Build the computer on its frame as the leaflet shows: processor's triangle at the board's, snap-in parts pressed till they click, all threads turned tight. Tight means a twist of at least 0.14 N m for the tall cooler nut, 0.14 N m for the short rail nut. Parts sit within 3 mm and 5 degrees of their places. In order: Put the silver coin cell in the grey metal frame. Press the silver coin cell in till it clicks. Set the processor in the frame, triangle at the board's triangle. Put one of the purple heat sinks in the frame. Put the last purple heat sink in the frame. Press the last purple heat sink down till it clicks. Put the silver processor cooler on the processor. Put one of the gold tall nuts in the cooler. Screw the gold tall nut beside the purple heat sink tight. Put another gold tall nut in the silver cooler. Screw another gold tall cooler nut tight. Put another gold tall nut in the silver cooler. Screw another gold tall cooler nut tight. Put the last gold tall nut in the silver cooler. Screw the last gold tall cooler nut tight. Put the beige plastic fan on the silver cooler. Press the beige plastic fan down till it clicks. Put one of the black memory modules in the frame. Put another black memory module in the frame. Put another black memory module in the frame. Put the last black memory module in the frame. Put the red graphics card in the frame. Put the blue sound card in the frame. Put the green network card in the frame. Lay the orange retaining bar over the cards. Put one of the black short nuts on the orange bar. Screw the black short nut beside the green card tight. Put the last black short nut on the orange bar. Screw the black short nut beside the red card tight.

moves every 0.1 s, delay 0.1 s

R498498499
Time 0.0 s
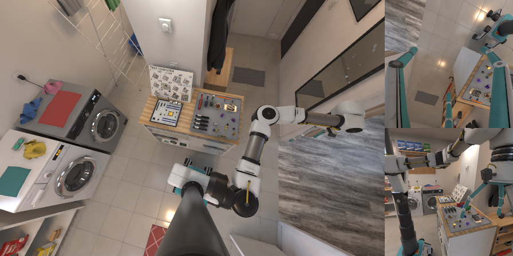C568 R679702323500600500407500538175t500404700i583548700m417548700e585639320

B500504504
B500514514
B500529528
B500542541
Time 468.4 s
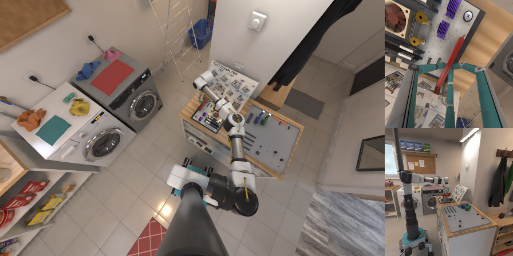C568 R528746410503600499423503564006t500486699i506506697m499506698e559667324

hold
R499502498
R499502499
hold
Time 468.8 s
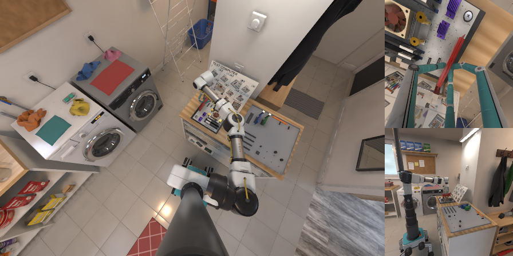C568 R528746411503600499423503564006t500486699i507506697m499506698e559667325

R499502499
R500502500
hold
R500502500
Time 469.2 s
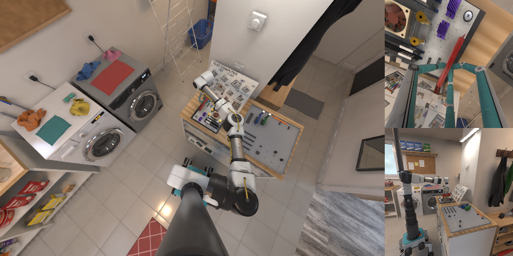C568 R528746411503600499423503564006t500486699i507506697m499506698e558667325

hold
R500502500
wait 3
R500500500
R500498499
hold
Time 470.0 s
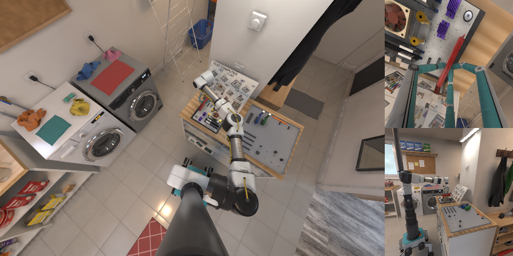C568 R529746411503600499423503564006t500486699i507506697m500506698e557667325

R500497500499500501500
R500497500498500501500
R500497501498500501500
R500497501498500501500
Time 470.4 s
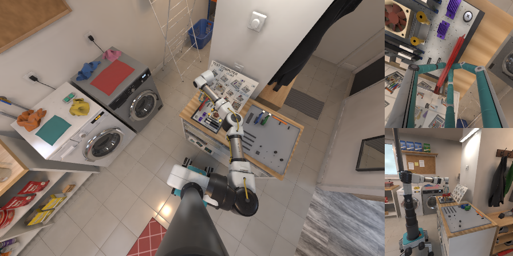C568 R528746411502600497423503564007t500486699i507506697m499506698e556667325

hold
hold
hold
R500499498500500500500
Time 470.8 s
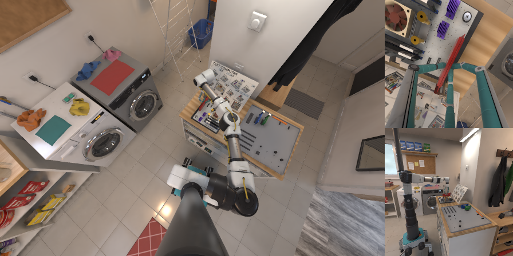C568 R529745411501600495423504564006t500486699i507506697m499506698e552666325

hold
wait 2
R500499499499500501500
R500500499
R500500500498500501500
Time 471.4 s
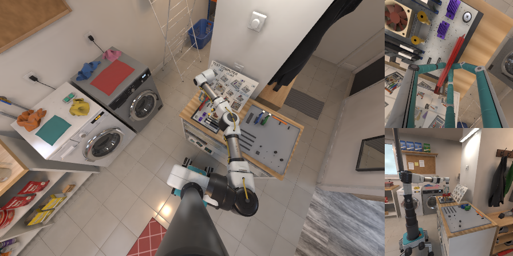C568 R529745411500600495424504564006t500486699i507506697m499506698e552666325

R500501499498500501500
R500501498e473492498
Re491495499
hold
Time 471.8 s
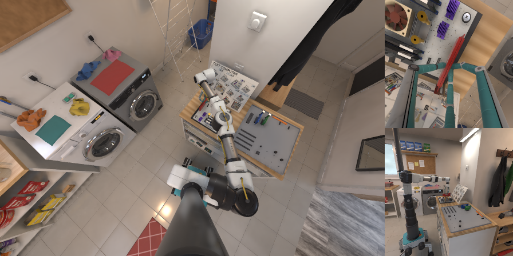C568 R529745412499600493424504564006t500486699i507506697m499506698e542664325

hold
R500501497
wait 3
R500503496
R500504496
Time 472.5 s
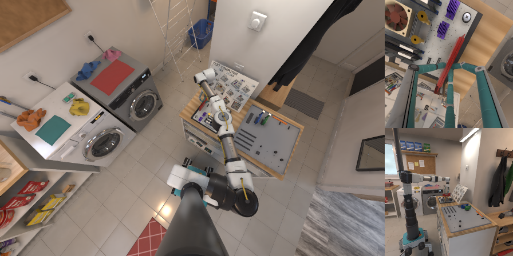C568 R529745412499600493424504564006t500486699i507506697m499506698e541662325

R500506496e500504500
R500507497e494504498
R499508497e493504498
R499508497
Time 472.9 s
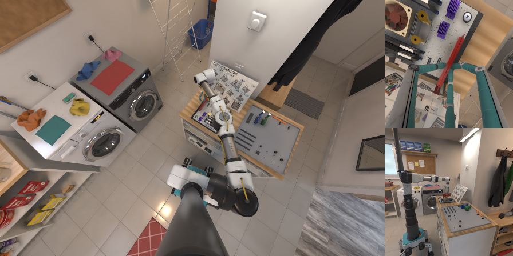C568 R529746412499600493424504564007t500486699i507506697m500506698e541663326

R500509497
R500509497
Re505505499
hold
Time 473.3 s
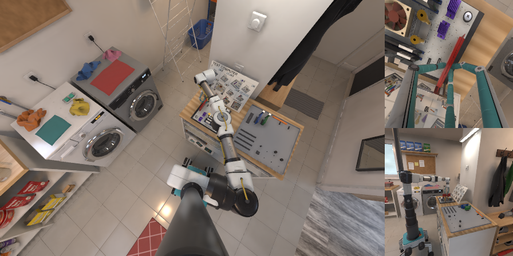C568 R529747412499600493424504564007t500486698i507506697m500506698e540663326

hold
hold
hold
R498502497t500512496i488492495m513489494
R498498497t500501500i500500501m500500501
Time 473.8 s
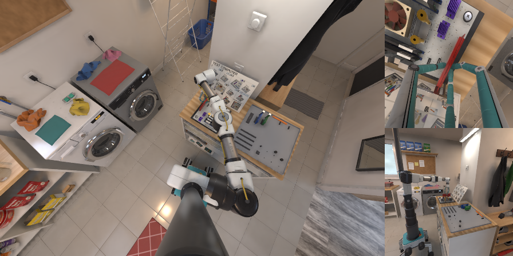C568 R529746412499600493424504564007t500486698i507506697m500506698e542663326

R498497497t500499500i501500500m499500500
Rt500499500i501501500m499501499
Rt500499499i501501499m499500499
Rt500498500i502501500m498501500
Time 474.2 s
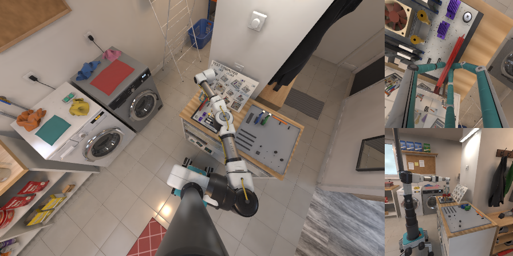C568 R529746411499600493423504564011t500483699i509507698m498508698e543662325

Rt500494500i506502501m490503501
Rt500494501i506502502m487503501
Rt500497500i505502501
R500498496t500501500i503501500m495500500
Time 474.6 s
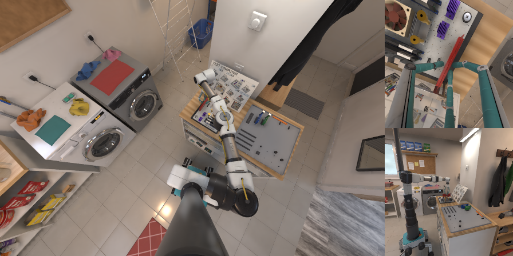C568 R529746411499600493423504564024t500478699i514509699m488510699e543662325

Rt500503500i502501500
Rm499500500
R500499496
hold
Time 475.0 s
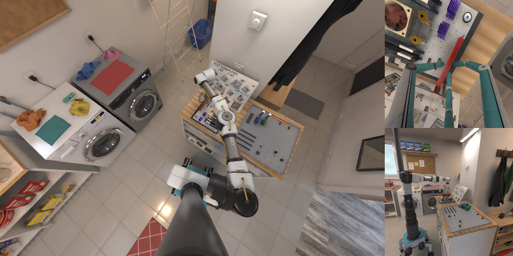C568 R529746411499600493423504564027t500480699i517510699m483510699e546662325

Rm499500500
hold
R500492497
R500479497
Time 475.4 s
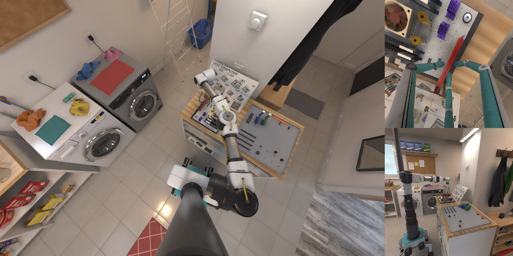C568 R529746411499600493423504564027t500480699i517510699m483511699e547662325

R510470494t500502500i498498500m502498500
R526469488501499500500t500507498i492495497m509495497
R545476483t500499500i501500500m500500501
R561485478501499501500t500497501
